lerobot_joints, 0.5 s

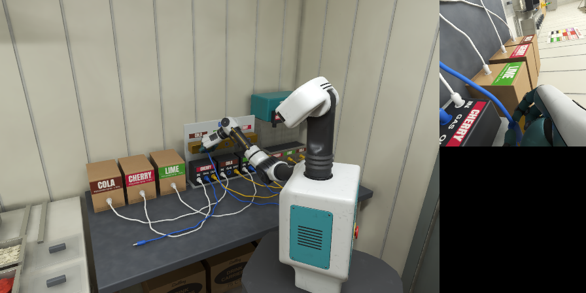R joints 59 39 65 54 -80 -82, 655 -519 204, 53 -34 -78, 54 84 1, 4, tips 19 33 107, 18 59 108, 7 45 62, -10 43 55, -22 42 50. Torso joints 298. Base. Camera -65 659 753, 44 -82 -35, -88 -47 0
{"j1.pos": 59.4, "j2.pos": 39.0, "j3.pos": 65.5, "j4.pos": 53.5, "j5.pos": -79.9, "j6.pos": -82.5, "grip.pos": 4, "thumb_x.pos": 18.6, "thumb_y.pos": 32.9, "thumb_z.pos": 106.6, "index_x.pos": 18.3, "index_y.pos": 58.6, "index_z.pos": 107.6, "middle_x.pos": 6.8, "middle_y.pos": 44.8, "middle_z.pos": 62.2, "ring_x.pos": -9.9, "ring_y.pos": 43.4, "ring_z.pos": 55.4, "little_x.pos": -22.0, "little_y.pos": 41.7, "little_z.pos": 50.2, "t1.pos": 297.5, "forward.pos": 0.0, "left.pos": 0.0, "turn_left.pos": 0.0}

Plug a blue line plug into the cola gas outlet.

{"j1.pos": 63.5, "j2.pos": 37.8, "j3.pos": 59.7, "j4.pos": 51.8, "j5.pos": -79.7, "j6.pos": -85.6, "grip.pos": 0, "thumb_x.pos": 19.0, "thumb_y.pos": 41.2, "thumb_z.pos": 102.7, "index_x.pos": 20.0, "index_y.pos": 50.2, "index_z.pos": 103.0, "middle_x.pos": 6.8, "middle_y.pos": 44.8, "middle_z.pos": 62.2, "ring_x.pos": -10.1, "ring_y.pos": 43.2, "ring_z.pos": 55.6, "little_x.pos": -21.5, "little_y.pos": 41.7, "little_z.pos": 50.7, "t1.pos": 297.5, "forward.pos": 0.0, "left.pos": 0.0, "turn_left.pos": 0.0}
